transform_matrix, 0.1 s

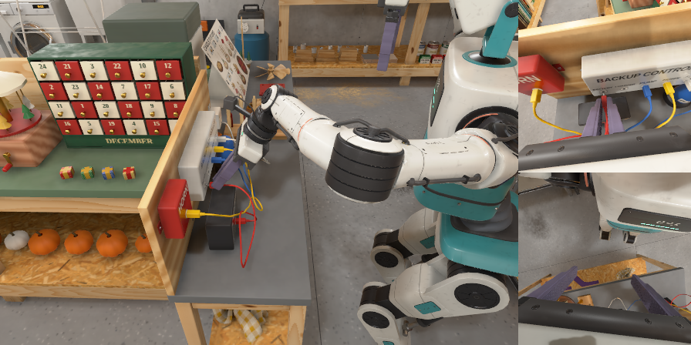R 282 -116 368, 0 0 -100, 0 100 0, 128. L 585 303 161, 53 21 -82, 37 -93 0, 12. Base. Camera 224 845 696, 33 -71 -62, -92 -40 -2
right matrix: -1.000 0.001 0.000 0.282 0.001 1.000 0.002 -0.116 0.000 0.002 -1.000 0.368; gripper: 0.128
left matrix: 0.762 0.370 0.532 0.585 0.302 -0.929 0.213 0.303 0.573 -0.001 -0.820 0.161; gripper: 0.012
base: 0.000 0.000 0.000

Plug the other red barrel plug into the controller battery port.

left matrix: 0.761 0.370 0.533 0.591 0.302 -0.929 0.213 0.305 0.573 -0.001 -0.819 0.161; gripper: 0.000
